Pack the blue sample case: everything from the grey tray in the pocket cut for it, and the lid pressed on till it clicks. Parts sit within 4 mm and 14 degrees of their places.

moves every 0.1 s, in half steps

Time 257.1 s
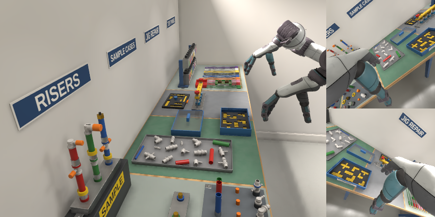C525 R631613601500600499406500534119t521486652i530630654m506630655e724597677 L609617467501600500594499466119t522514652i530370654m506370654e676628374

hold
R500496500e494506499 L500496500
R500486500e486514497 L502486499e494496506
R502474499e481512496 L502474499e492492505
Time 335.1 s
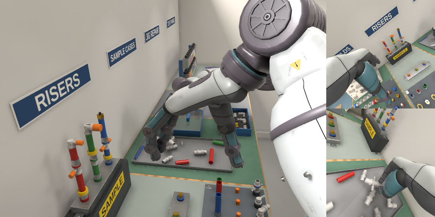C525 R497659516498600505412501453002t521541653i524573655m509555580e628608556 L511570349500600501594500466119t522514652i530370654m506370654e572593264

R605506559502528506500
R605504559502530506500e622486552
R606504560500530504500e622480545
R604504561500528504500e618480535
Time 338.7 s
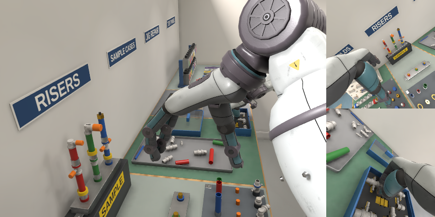C525 R581671564502598519407495536003t521541653i524574655m509555584e713588570 L511570349501600501594500466119t522514652i530370654m506370654e572593264

R499500498t500499500i500501500
hold
Rt500499500i500501500
Rt500499500i500502500
Rt500495500i499505500
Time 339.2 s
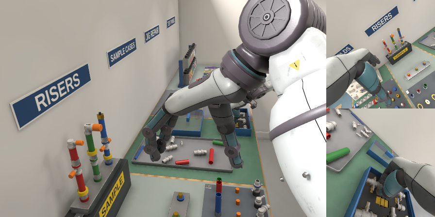C525 R581671563502598519407495536005t521539653i524575656m509555584e712589570 L511571349501600501594500466119t522514652i530370654m506370654e572593264

Rm500500503
Rt501498500m500501504
Rm500501504
Ri500501499m500500503
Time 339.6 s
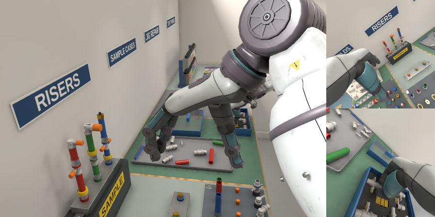C525 R581671563502598519407495536011t521536653i523579655m509555588e712589570 L511570349501600501594500466119t522514652i530370654m506370654e572593264

Ri500501499m500500503
hold
R500498500i500503500m500500502
R499488498
R498470497m500499502
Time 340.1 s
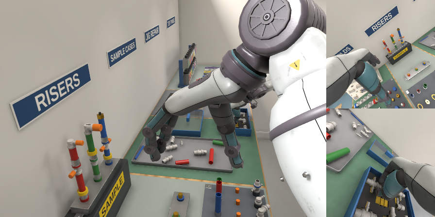C525 R581670563502598519407495536011t522536653i524579654m509555592e713588570 L511570349501600501594500466119t522514652i530370654m506370654e572593264

R493456490498508501500
R486446478497522502500i500500501
R472454456495538503500i500499501e442522509
R454476429495550503500
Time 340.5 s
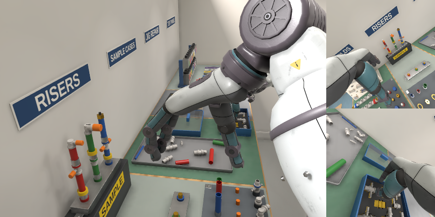C525 R578660558503599516413495549011t522536653i523581655m509554593e708590571 L511570349500600501594500466119t522514652i530370654m506370654e572593264

R441492412495556503500
R437502403495560503500
R439504402496560505500
R439506402496560505500e332572473
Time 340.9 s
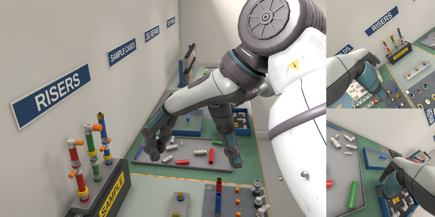C525 R566659539504599509441495581011t522536653i523580655m509554593e679605571 L510571349501600500594500466119t522514652i530370654m506370654e571593264

R447504415497552507500
R460502435500538504500
R473506451499530503500e417532471
R476504459499526503500e425504477
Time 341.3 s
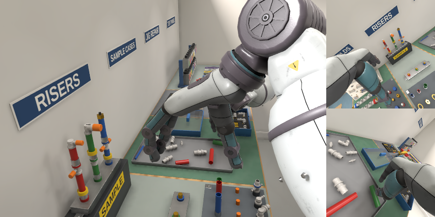C525 R557660524503600506469495595011t522536653i523580655m509554593e654614565 L510571348501600500594500466119t522514652i530370654m506370654e572593264

R474504460499524503500e424464485
R471506455499528503500e412428485
R469510449499532503500e403418479
R468510447499534503500e404428469
